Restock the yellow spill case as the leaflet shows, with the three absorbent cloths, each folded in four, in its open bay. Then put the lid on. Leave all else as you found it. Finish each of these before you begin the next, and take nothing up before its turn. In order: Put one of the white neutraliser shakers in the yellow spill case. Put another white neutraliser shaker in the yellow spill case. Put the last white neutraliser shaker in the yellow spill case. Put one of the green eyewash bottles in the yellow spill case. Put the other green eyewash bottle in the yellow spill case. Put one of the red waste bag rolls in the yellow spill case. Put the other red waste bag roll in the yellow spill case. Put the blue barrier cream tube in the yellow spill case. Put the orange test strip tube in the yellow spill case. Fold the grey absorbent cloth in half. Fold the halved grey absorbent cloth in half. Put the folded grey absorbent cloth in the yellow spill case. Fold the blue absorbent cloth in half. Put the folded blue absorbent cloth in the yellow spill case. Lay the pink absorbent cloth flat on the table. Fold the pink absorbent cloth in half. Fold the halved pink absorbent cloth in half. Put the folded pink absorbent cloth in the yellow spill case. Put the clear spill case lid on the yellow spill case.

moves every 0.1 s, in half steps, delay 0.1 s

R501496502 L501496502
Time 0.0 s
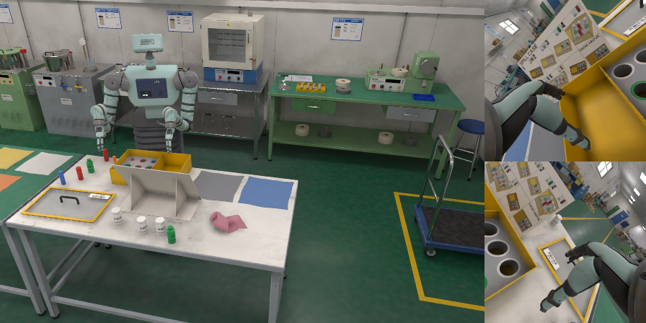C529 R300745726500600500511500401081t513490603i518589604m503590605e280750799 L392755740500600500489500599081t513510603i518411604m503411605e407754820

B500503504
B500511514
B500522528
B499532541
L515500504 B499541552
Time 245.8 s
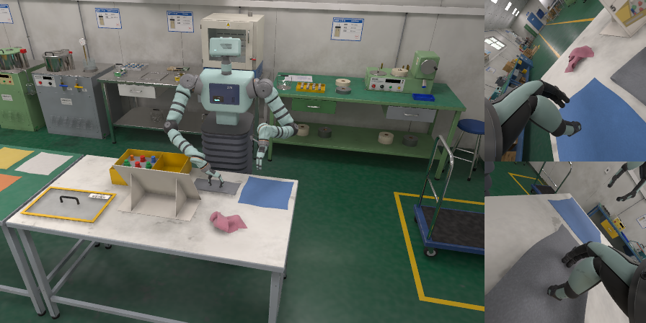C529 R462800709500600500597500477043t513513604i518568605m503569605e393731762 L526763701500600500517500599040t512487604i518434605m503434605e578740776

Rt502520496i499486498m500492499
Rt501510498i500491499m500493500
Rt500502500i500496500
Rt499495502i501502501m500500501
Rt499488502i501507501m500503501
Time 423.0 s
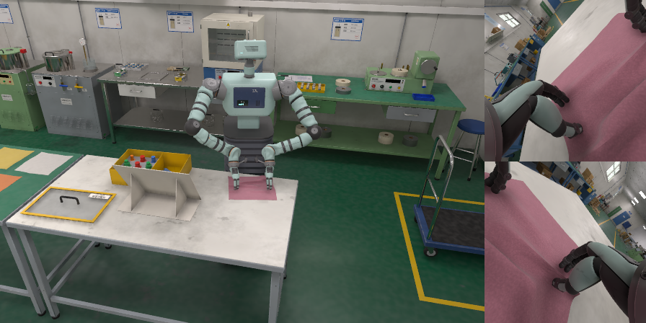C529 R492800704500600499507499400021t513523604i518556605m504557605e432712721 L540800707500600499493501600046t513490604i518433605m503432605e607729742

R500502500t501515496i499491497m500496498 Lt500498500m500502500
R500502500t501509498i500494499
Rt500502500i500498500m500499500 Lm501502501
R499500503t500497501i500501501m500500501
R499502503t500496501i500502501 Lt500497501
Rt500496501 L500504504
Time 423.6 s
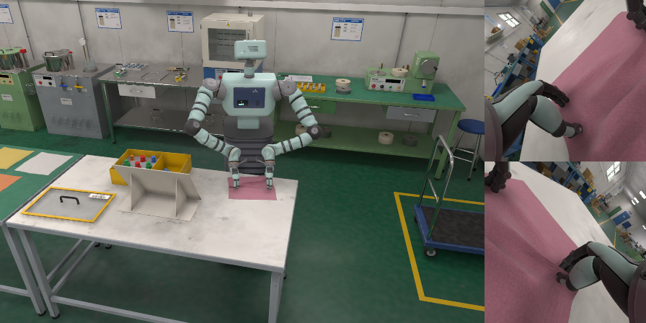C529 R492801704500600499507499400006t514533602i517549603m504553604e432712721 L540800707500600499493501600044t513490604i518433605m504433605e607729742

Rt499496501i500503501m500501501
Rt499496501
R500504500 Lt501498500
Rt500496501i500503501 L501504502
Rm500502501
R499502503 L500502500t501499499m499499500
Ri500504501
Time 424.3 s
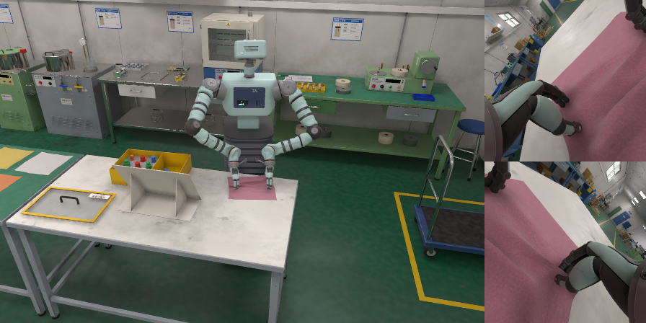C529 R493801704500600499507499400010t513529603i517550604m504553604e432712721 L540800707500600499493501600042t513488605i518433605m504434606e607729742

Rt500497501
L501502502
L501504502
Rt500497501 Lm500498500
hold
Lt500501500
hold
R498504501 L501502502t500501501
hold
L501504502
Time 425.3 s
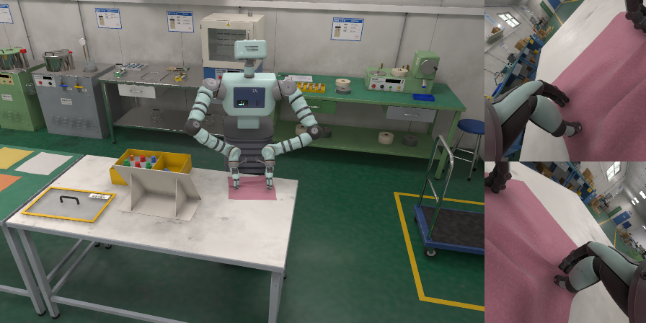C529 R493800704500600500507500400012t513528603i517552604m504554604e432712721 L540800707500600499493501600042t513487605i518433605m503433605e607729742

R498502501 Lm500499501
hold
L501502502t500502500m501499501
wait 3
L499504503
hold
R501504502
hold
Lm499499500
R498502501 Lt500502500
hold
Lt500502500
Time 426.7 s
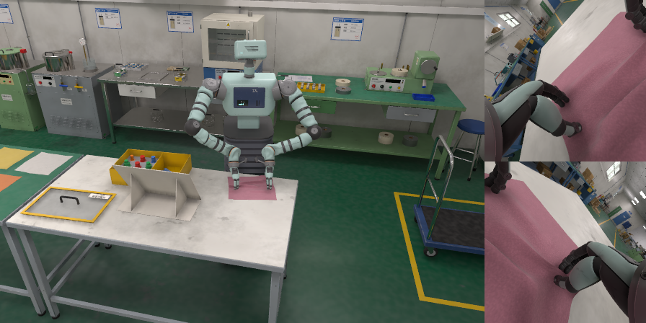C529 R493800704500600500507500400013t513528603i517552604m504554604e432712721 L540800707500600499493501600043t512488604i518433605m503433605e607729742

R499504503 L502502504m500499501
hold
L501504502
hold
R498502501
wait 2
R501504502 Lt500501501
hold
Lt500500501
Rt500499501i500500501
R498502501t500503500i500498500m500499500 L501504502
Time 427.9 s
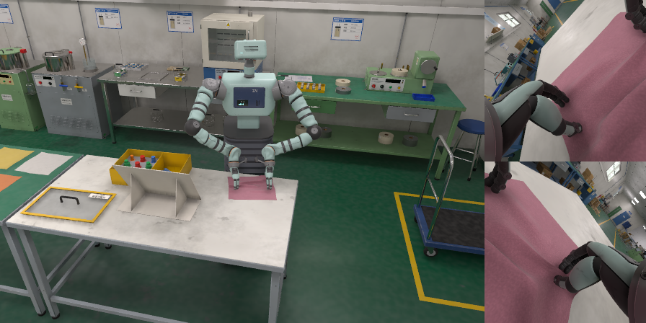C529 R493800704500600499507499400013t513528603i517552604m504554604e432712721 L540800707500600499493501600043t512489605i518433605m503433606e607729742

Rt501507498i500495499m500498499
Rt500505499i500497499m500498500 Lt500501500
R501504502t500501500i500499500
Rt500498501i500502501m500501501 Lt501500499m501500500
R499502503t500497501m500501501
L501502502
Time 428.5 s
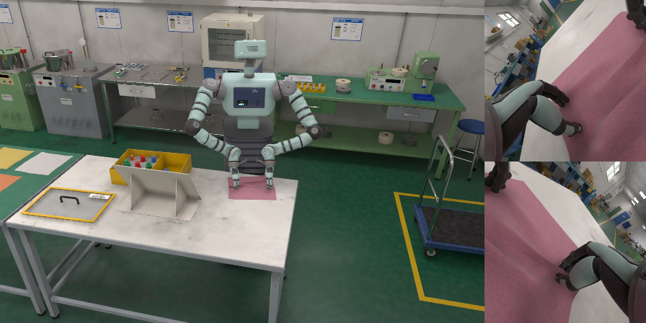C529 R493800704500600499507499400006t513532603i517549604m504552604e432712721 L540800707500600499493501600044t513489604i518433605m504433605e607729742

Rt500496501i501502501
L499504503
R499504503i500503501 Lm499499500
Ri500503501 Lt500499500
Rm500501501
Rt500497501 L501504502
R498502501
Lm500500501
hold
R501504502 Lt501499501i500501500
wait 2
R499502503 L501504502
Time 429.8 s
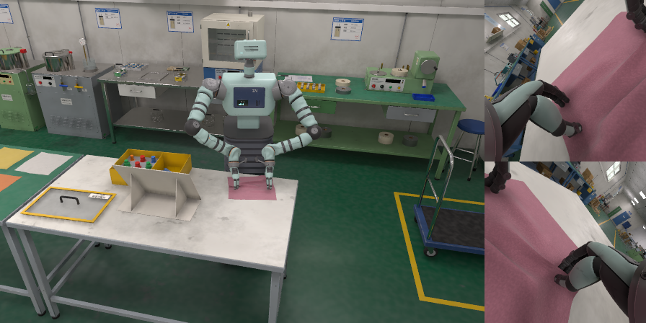C529 R493800704500600499507499400009t513529603i517550605m504552605e432712721 L540800707500600499493501600043t513489605i518433605m503433605e607729742

hold
R500504500
L501502502
hold
R499502503 L501504502
hold
hold
R499504503
hold
Lt501499499
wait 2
Li500499500
hold
L501504502
Lt500500501
L501506502
Lm500499500
hold
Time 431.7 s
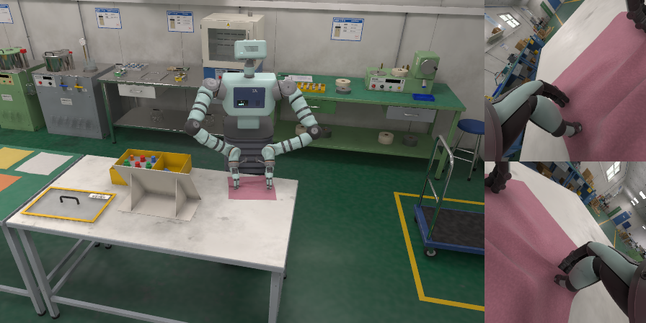C529 R493800704500600499507499400010t513529604i518550605m504552605e431712721 L540800707500600499493501600043t513488605i518433605m503433605e607729742

L501504502
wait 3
Lt499500500
hold
hold
Lt499501500
hold
L501506502i500501500
hold
Rt500498501 L502504504
Rt500497501i500502501 Lm500499501
hold
Lm500500501
R498502501t499496501i500503501
Rt499495501i500504501 L501506502
R501504502
Rt499495501 Lt500501500
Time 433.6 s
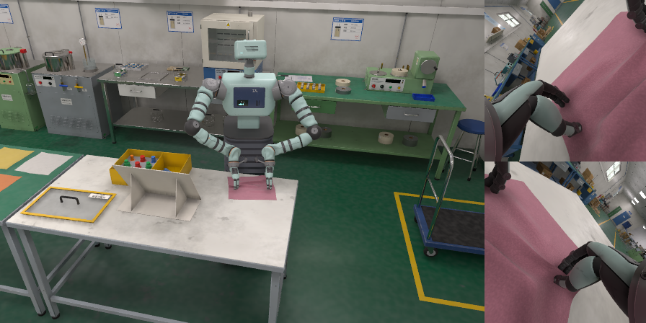C529 R493800704500600499507499400012t512527604i517551605m504552605e431712721 L540800707500600499493501600043t513488604i518433605m503433605e607729742

Ri501504501 L502504504
Ri501504501
Rt500495501m500501501
Ri501504501 L501506502
R499502503i500504501
L502504504
R498504501i500503500m499501500 Li500499500
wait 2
Rt500498501
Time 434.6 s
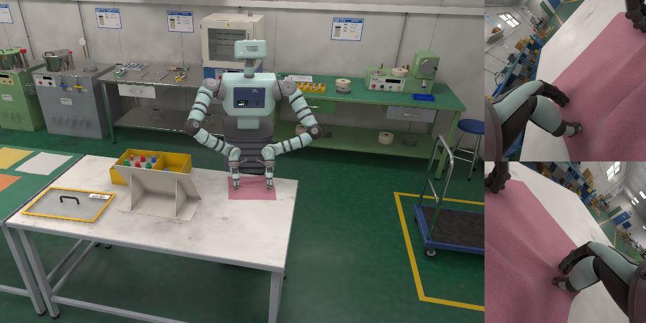C529 R492800704500600500507500400017t513525604i518554605m503553605e431712721 L540800707500600499493501600043t513489604i518433605m504433605e607729742

Rt500500501 Lm499499501
Rt500506498i500496499m501498499
Rt501512496i499492498m501495498
Rt501512496i499492498 Lm500499500
R501502502 Lt499501501
Rt500503499m500499500
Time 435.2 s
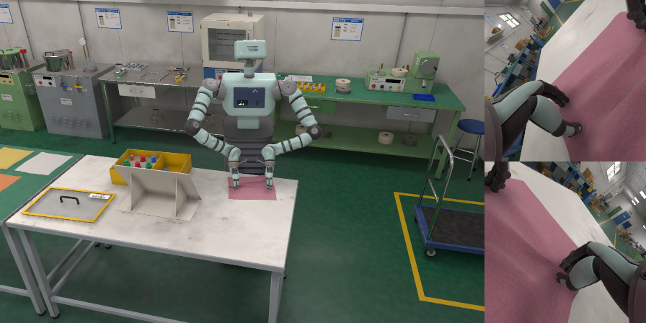C529 R492801704500600500507500400003t513534602i517549604m504549604e431712721 L540800707500600499493501600043t513488605i518433605m503433605e607729743

R501502502t500502500i500499500
Rt500500501i500500501
R499504503t500498501i500501501m500500501
hold
R501504502t500497501 Lt499502500
Ri501502501
Rt500497501 L501504502t499503499
R499502503
hold
Lt500502500
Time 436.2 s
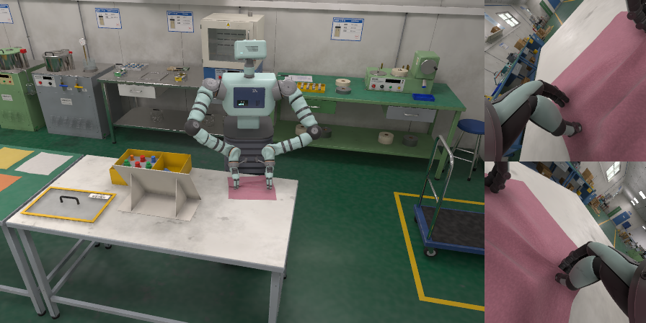C529 R492800704500600499507499400005t513532603i518549604m504549604e431712721 L540800707500600499493501600044t512489604i518433605m503433605e607729742

hold
R501504502t500497501i500503501 L501504502
Lt500501500
Lm501499501
R499504503 Li500501500
Lt501500501
Lm500499501
hold
R499502503
hold
Lt501499500
R501504502 L499504503
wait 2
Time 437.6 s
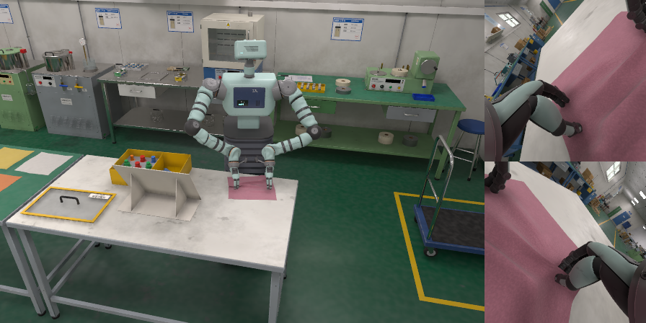C529 R493800704500600499507499400006t513531604i518550605m504549605e431712721 L540800707500600499493501600043t512489605i518433605m504433605e607729742

hold
Rt500498501
Rm500501501
R499502503t500497501i500502501m500502501
hold
R498504501
Rt500497500m500502500 Lt501499499
Rt500496501
Rt500496501i500503501
Rt500496501m500502501 Lt501499500m500499500
Li500499500
R499502503t500496501i500504501m500501501
Rt500496501
R499504503t500496501
Lt501500501
Ri501503500
Rm499500500
L501502502
hold
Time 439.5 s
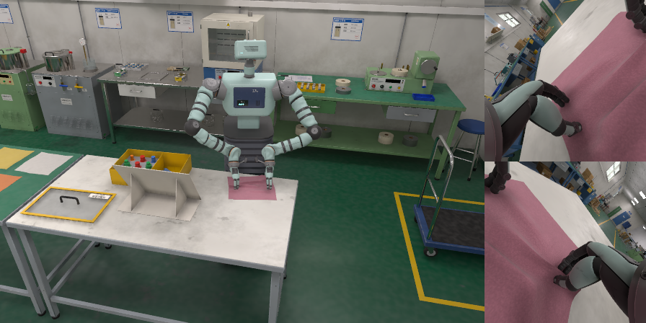C529 R493800704500600500507500400012t513528604i518552605m503551605e431712721 L540800707500600500493500600043t513488605i518433605m504432605e607729742

R499502503 Lm499500501
Ri500501501 Lt500501500
hold
R499504503m501500500
Ri499500500
hold
hold
Rt500498501 L501504502t500501500m501500500
hold
hold
Ri501500500
L499502503t500502500
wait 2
R499502503
Ri500499500 L501504502
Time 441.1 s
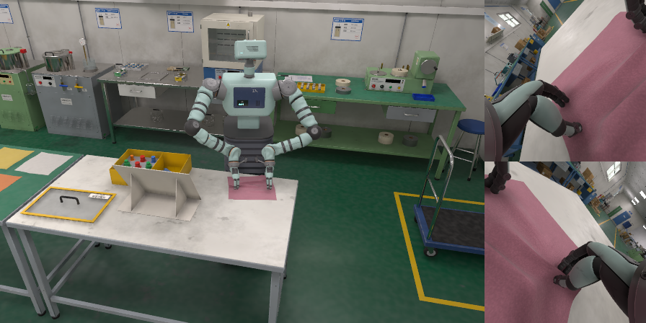C529 R493800704500600500507500400011t513528605i518551605m504551605e431712721 L540800707500600499493501600043t513489604i518433605m504433605e607729743

R499504503
Rt500497500
L499502503
hold
hold
R499504503i499501500 L501504502t500501501m499499501
hold
hold
Rt500498501 L501502502
Lt500501500
L501504502m500499500
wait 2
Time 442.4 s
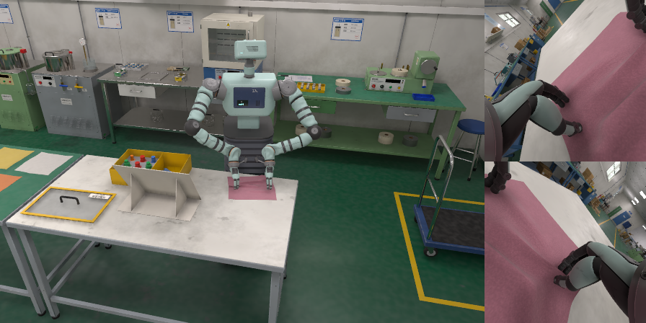C529 R493800704500600500507500400011t513528605i518551605m504551605e431712721 L540800707500600499493501600043t513488605i518433605m503433605e607729743

Ri501501500 L501502502
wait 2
Rt500501500i500498500m500498500 Lm501499500
Rt501508498i499496499m500498499
Rt502518494i499490497m500495498 Lt499501499
Rt503523490i499486494m500493497
Rt502517493i500489496m500494498 L501504502
Rt501513495i500492497
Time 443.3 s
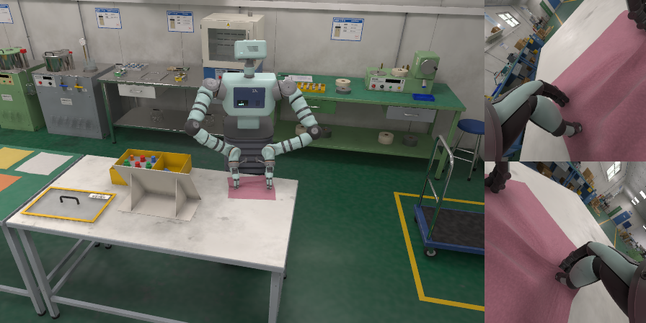C529 R493800704500600500507500400000t513535603i517547604m504548604e431713721 L540800707500600499493501600044t513489604i518433605m504433605e607729743

Rt501511496i500493498m500496499
Rt501509497i499495498m500497499
R498504501t500506498i499496499m500498499 Lt500500501m499500501
Rt500504499i499498499m500499500
Rt500502500i500499500 Li500501500
Rt500501500i501500500
Rt500499500m500500501
hold
Rt499498500i500501500
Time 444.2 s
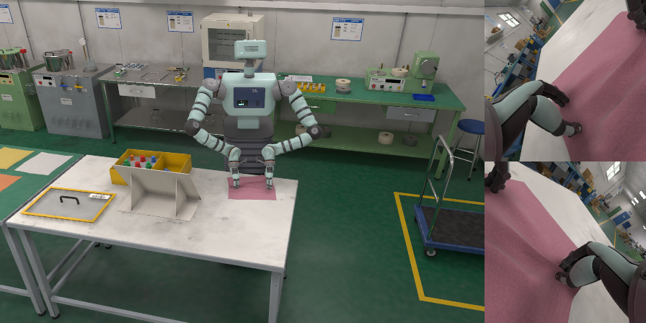C529 R493800704500600499507499400001t514534603i518547604m504547605e431713721 L540800707500600499493501600043t512489605i518433605m503433605e607729743

R499502503
Rt499499501
R499504503t500501500i500499500
Rt500502500
hold
R499502503t500501500m500501500
Rt500499500i499500500
R499504503 Lt501500500
Ri500501500 Lm501500500
hold
Ri500500501
Rt500502500i500498500m500499500
Rt500504499
Rt500503499
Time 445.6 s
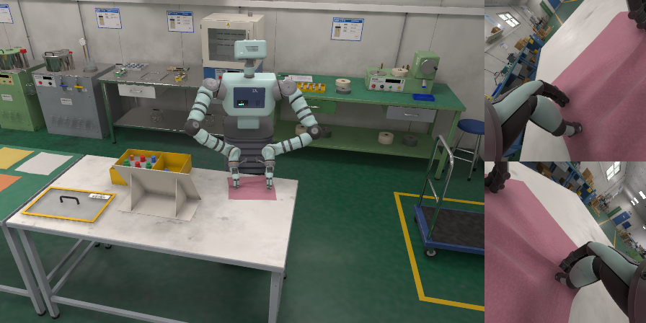C529 R493800704500600499507499400001t513534604i518547605m504547605e431713722 L540800707500600499493501600043t513488604i518433605m503433605e607729743

Rt500502500i500499500 Lm499500500
Rt500501500i500501500m500500501 Lt500499500
Rt500500501
hold
Rt500499500
hold
Li500499500
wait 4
Lm501500501
Lt501500500
Ri500500501
R499502503
hold
R499504503
Rm500501500 Lt500499500m500499501
hold
hold
hold
Rt500501500 Lm499498500
Rt500505499i500498499m500498500 L499502503
Rt501509498i500495498m500497499
Rt500508498i500496498
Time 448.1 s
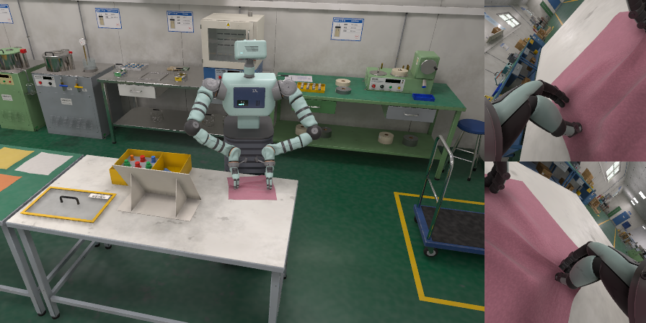C529 R493800704500600499507499400000t513534604i518547605m503547605e431713722 L540800707500600499493501600043t512488604i518433605m503432605e607729743

Rt500506498m500498499 L500504500
Rt500504499i500497499 Lm500499501
Rt500502499i500498499m500499499 L501502502
Rm500499500
Ri500498500 L500504500
Rt500504499i500497499
Rt500507498i499495499m500497499 Lm501499501
hold
Rt500506498i500496499m500498499 L501502502
Rt500504499i500497499
Rt500503499i500498499m500499499
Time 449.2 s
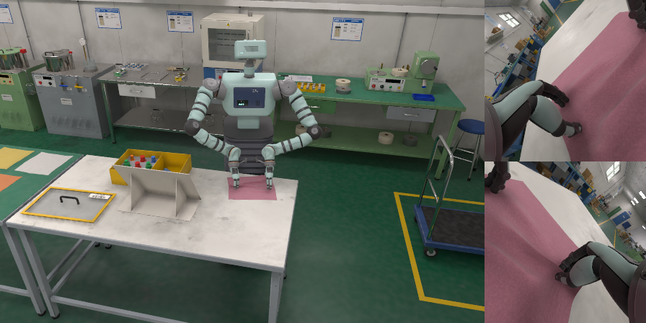C529 R493800704500600499507499400001t513534604i518547605m503547605e431713722 L540800707500600499493501600043t513489604i517433605m504433605e607729743

Rt500502500i500499500m500499500 L498504501t500499501
Rt500501500
Ri500499500
L501502502
Lm500499500
Lt501500500
Rt499500500 Lm499499500
Lt501500499
Ri500500499 L500504500
Ri500501500
hold
R499502503i500499500
hold
R499504503 L501504502
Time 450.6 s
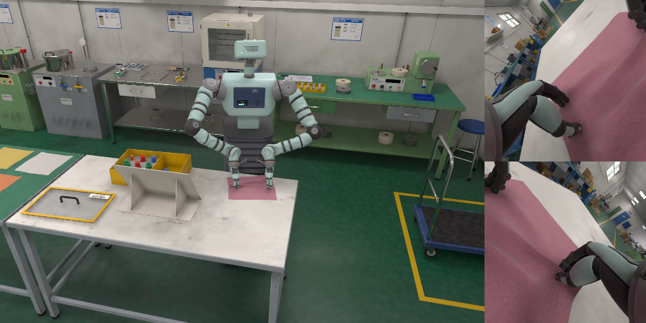C529 R493800704500600499507499400001t513534604i518547605m503547605e431713721 L540800707500600499493501600043t512489604i517433605m503433605e607730743

Li500501500
hold
L501506502
hold
L501504502t502499501
Li501500500
Lm501499501
hold
hold
Li499500500
hold
Lt501499500m500499500
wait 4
Lm499500501
hold
Li501500500
L501504502
hold
Rt500502500i500498500
Rt501512495i499492497m500496498
Rt503523489i499485493m501492496 Li499500500
Rt504530482i499479489m501489494
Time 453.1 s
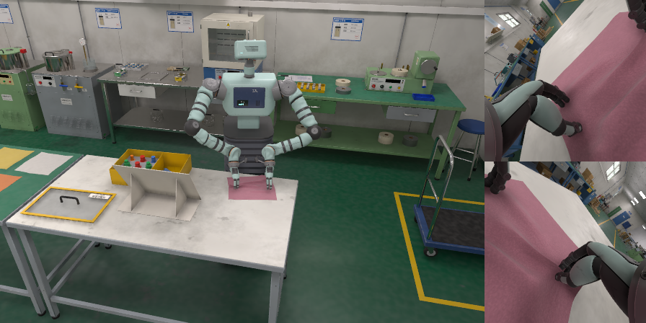C529 R493800704500600499506499400000t513534604i517547605m503547605e431713722 L540800707500600499493501600043t513488605i518433605m503433605e607729743

Rt504530483
hold
Lm500499500
hold
R498504501
Lt500500499m501500500
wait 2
L498504501
Lt500500501
L501504502
